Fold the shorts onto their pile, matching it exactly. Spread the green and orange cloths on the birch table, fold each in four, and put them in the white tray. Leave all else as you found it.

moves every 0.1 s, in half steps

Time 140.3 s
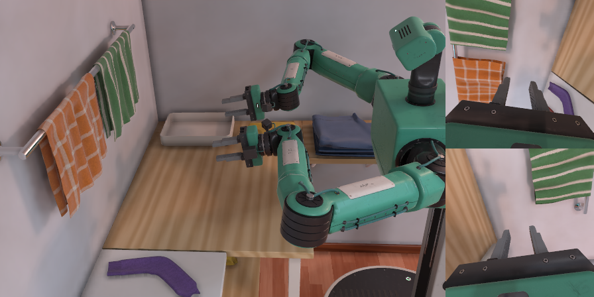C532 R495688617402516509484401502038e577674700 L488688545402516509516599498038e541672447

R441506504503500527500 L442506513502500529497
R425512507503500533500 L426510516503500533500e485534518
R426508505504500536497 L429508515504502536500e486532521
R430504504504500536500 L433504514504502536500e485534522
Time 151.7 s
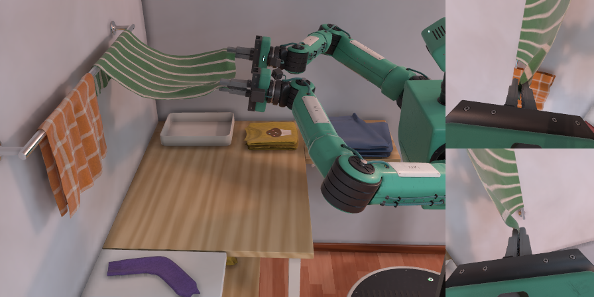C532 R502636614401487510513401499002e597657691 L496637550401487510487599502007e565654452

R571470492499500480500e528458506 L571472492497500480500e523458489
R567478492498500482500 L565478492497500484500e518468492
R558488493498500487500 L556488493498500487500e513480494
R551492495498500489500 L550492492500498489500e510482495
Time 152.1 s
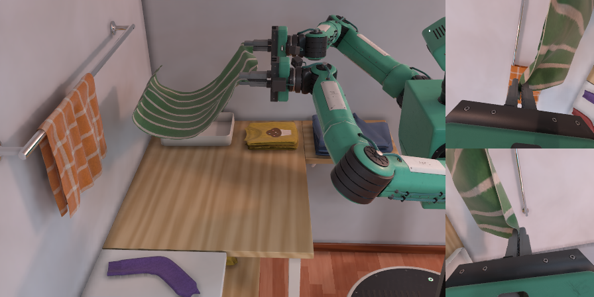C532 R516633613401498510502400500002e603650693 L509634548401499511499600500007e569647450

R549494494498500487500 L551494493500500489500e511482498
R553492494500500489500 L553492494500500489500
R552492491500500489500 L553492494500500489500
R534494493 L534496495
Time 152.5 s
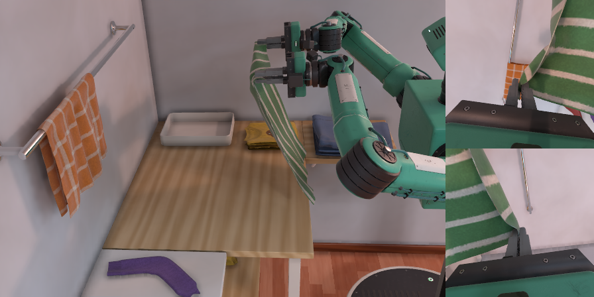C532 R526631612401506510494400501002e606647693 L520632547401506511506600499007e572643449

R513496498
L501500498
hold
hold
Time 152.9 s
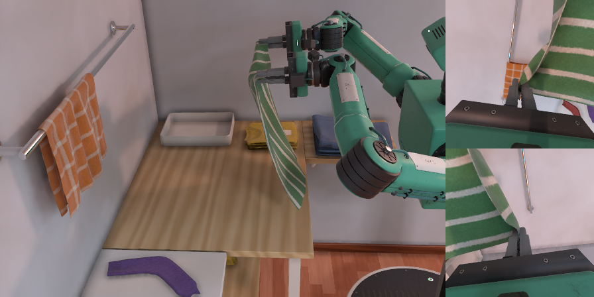C532 R526631612401507510493400501002e607646694 L520633547401507511507600499007e572642449

L504496499500500500500
hold
R503498499
hold
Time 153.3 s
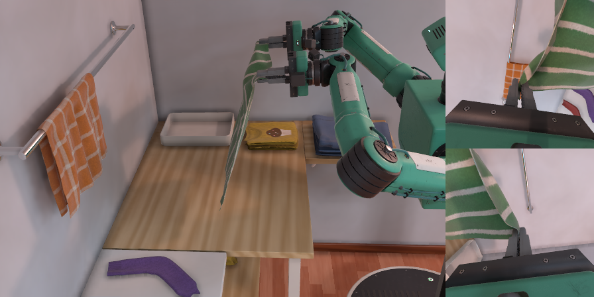C532 R526631612401506510494400501002e607646694 L520632547401507511507600499007e572642449

hold
hold
hold
hold
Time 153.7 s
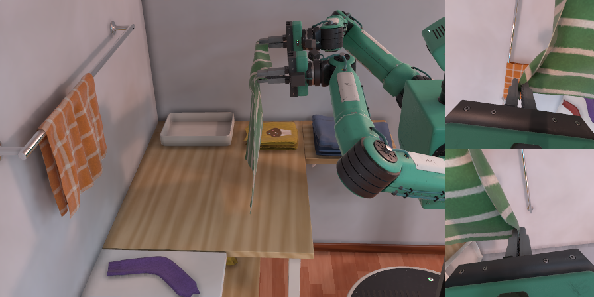C532 R526631612401506510494400501002e607646694 L520632547401507511507600499007e572642449

hold
hold
hold
hold
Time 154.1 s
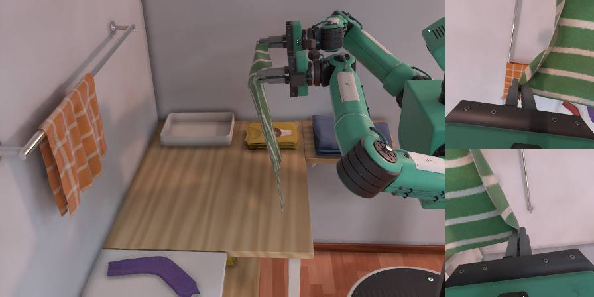C532 R526631612401506510494400501002e607646694 L520632547401507511507600499007e572642449

hold
hold
hold
hold
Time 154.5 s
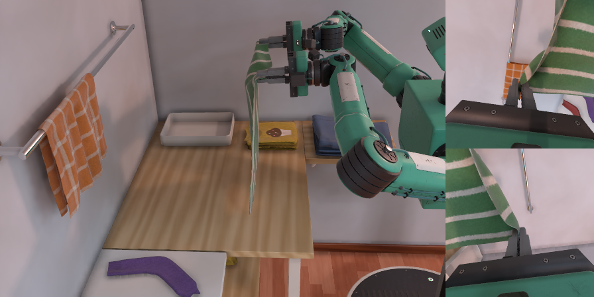C532 R526631612401506510494400501002e607646694 L520632547401507511507600499007e572642449

hold
hold
hold
hold
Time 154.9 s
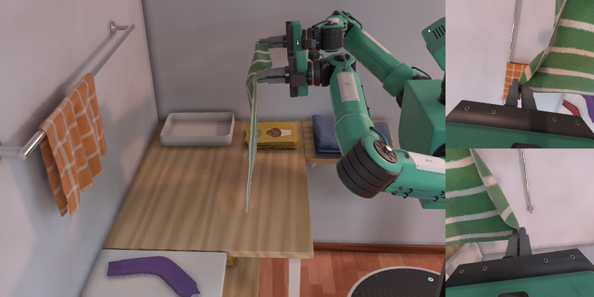C532 R526631612401506510494400501002e607646694 L520632547401507511507600499007e572642449

hold
hold
hold
hold
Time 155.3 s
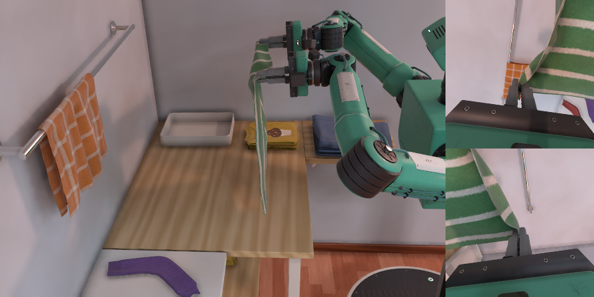C532 R526631612401506510494400501002e607646694 L520632547401507511507600499007e572642449

hold
hold
hold
hold
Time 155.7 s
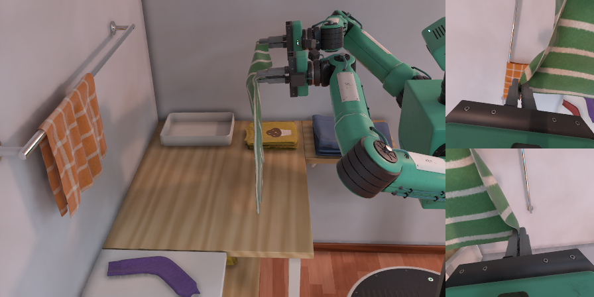C532 R526631612401506510494400501002e607646694 L520632547401507511507600499007e572642449

hold
hold
hold
hold
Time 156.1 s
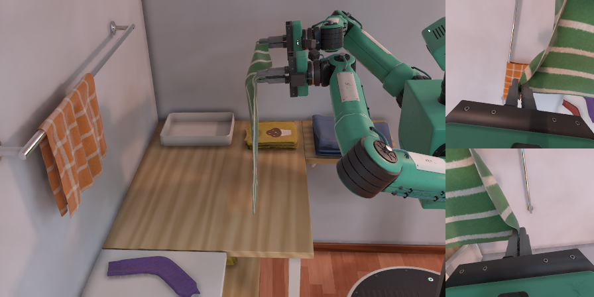C532 R526631612401506510494400501002e607646694 L520632547401507511507600499007e572642449

hold
hold
hold
hold
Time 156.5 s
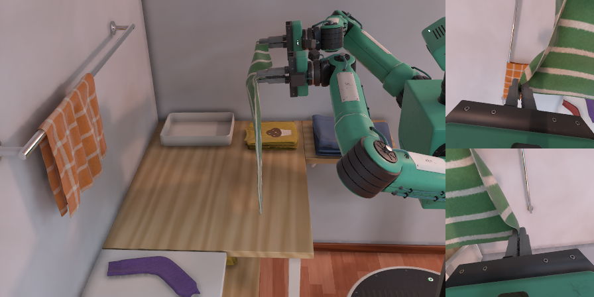C532 R526631612401506510494400501002e607646694 L520632547401507511507600499007e572642449

hold
hold
hold
hold
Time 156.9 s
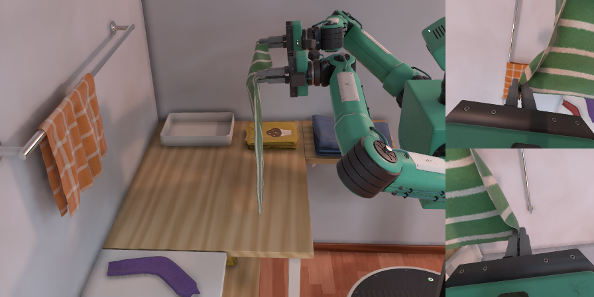C532 R526631612401506510494400501002e607646694 L520632547401507511507600499007e572642449

hold
hold
hold
hold
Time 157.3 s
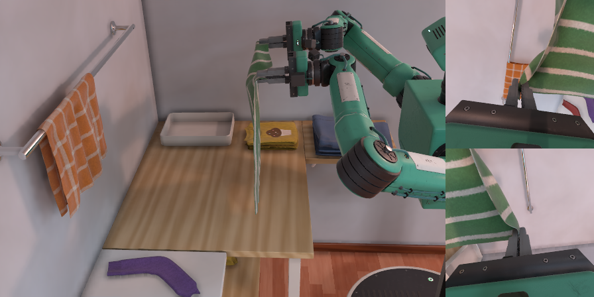C532 R526631612401506510494400501002e607646694 L520632547401507511507600499007e572642449

hold
hold
hold
hold
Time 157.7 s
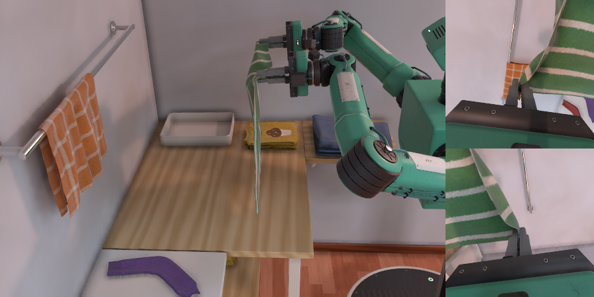C532 R526631612401506510494400501002e607646694 L520632547401507511507600499007e572642449

hold
hold
hold
R482498502 L481498499
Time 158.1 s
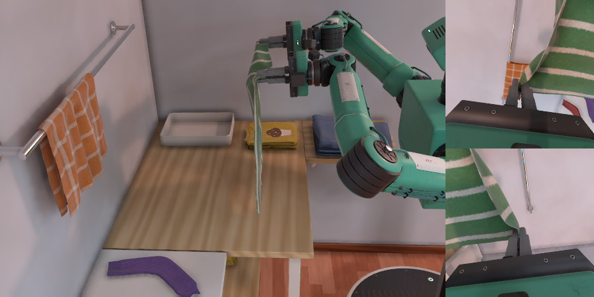C532 R526631612401506510494400501002e607646694 L520632547401507511507600499007e572642449

R459498506 L460498500499500502500
R448500509499500502500 L446500502
R446500508 L444500503501500503500
R437496509501500503500e481508489 L437498505e488512510
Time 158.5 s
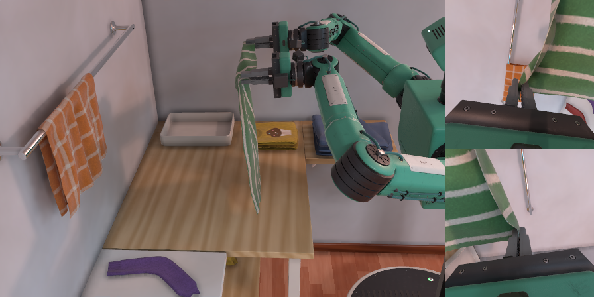C532 R514631614401506510494400501002e604649692 L508633548401506510506600499007e570645450

R424498509501500503500e475506482 L426496505501500504500e486512514
R418500509e470510478 L419498507e482516519
R416502508499500502500e466512477 L414502509e480518525
R416502508e467512475 L416500510e480518527
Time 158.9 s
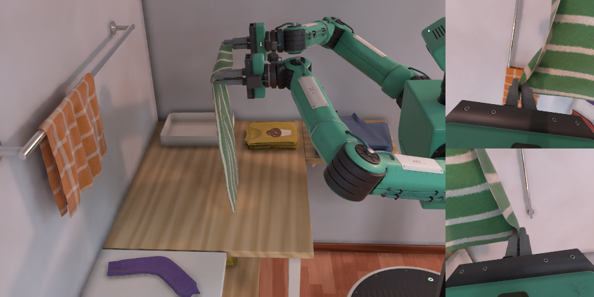C532 R496632616401505510495400501002e598650689 L489633549401505510505600499007e567648454

R416500508501500503500e465510472 L418498509501500503500e479516529
R418500509e464510470 L418498509e479516533
R418498509499500502500e463510467 L416498508e479516535
R416500508499500502500e462510465 L416500508e479516539
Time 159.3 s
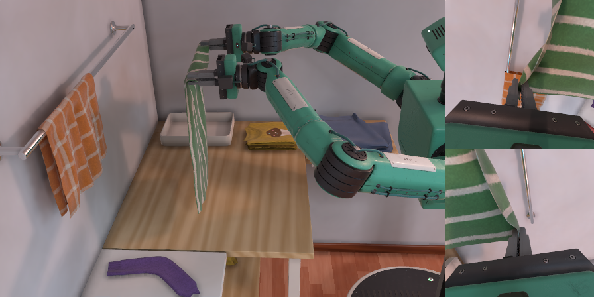C532 R478632618401504510496400500002e591652683 L471633551401504510504600500007e562650461

R416500508e461510460 L416500508501500503500e481514542
R416500508501500503500e462512458 L416500508
R417500506e461510454 L417500510
R417500506499500502500e461510450 L418498509499500502500
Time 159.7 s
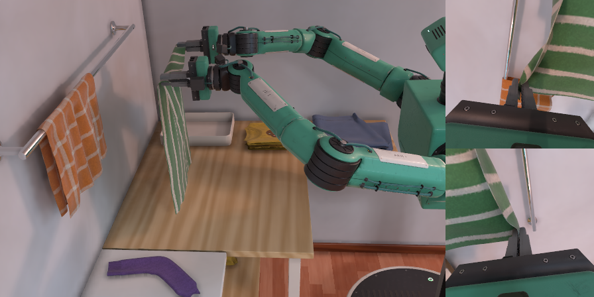C532 R459633620401503510497400500002e584653674 L453634553401503510503600500007e559652470

R421500507499500502500e460510445 L421498507
R436502506 L434502506501500504500
R452502504 L451504506
R461500503499500504500 L462502505
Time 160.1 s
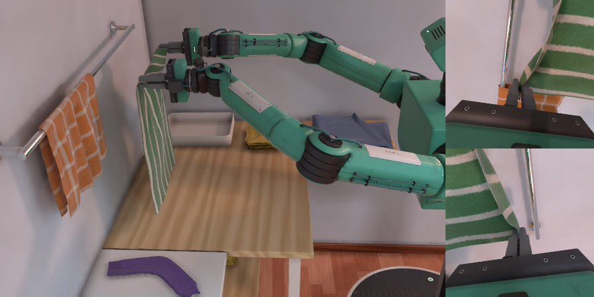C532 R445634621401502510498400500002e577655665 L439635555401501510501600500007e556655480

R463502503 L464500504
R463504503501500503500 L461504503501502503500
R463504503 L461506503
R470510502 L470508502
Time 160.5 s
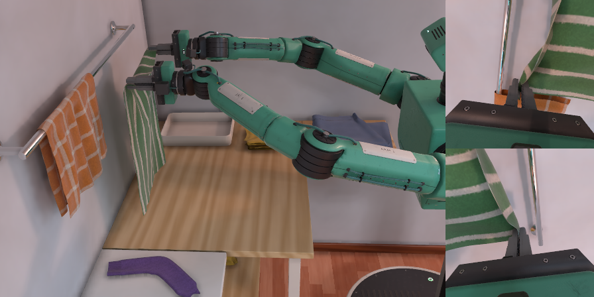C532 R437635622401500510500400500002e573657658 L430637556401500511500600500007e554657488

R479514499 L480510501
R485514501 L485514501
R487512502 L487516502
R493508502 L492510499
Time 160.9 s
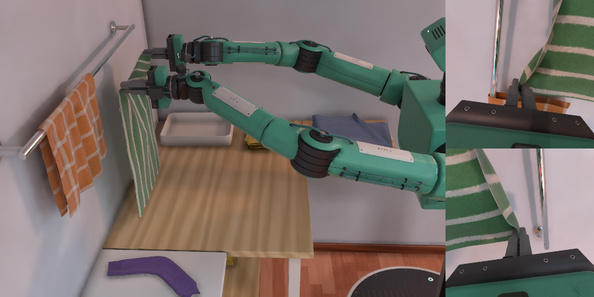C532 R433638623401500510500400500002e571659654 L426640556401500511500600500007e553659493

hold
L505496498
hold
hold
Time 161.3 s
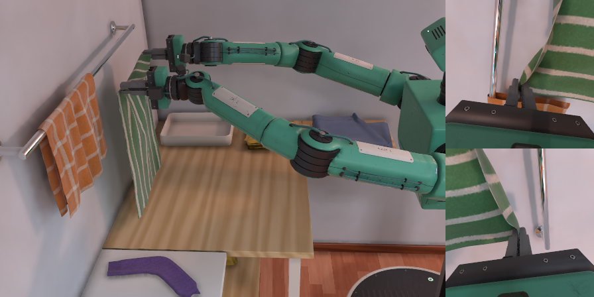C532 R433638623401500510500400500002e571659654 L426640556401500511500600500007e553660493

hold
R501500498 L502498501
R501500498 L502498501
hold
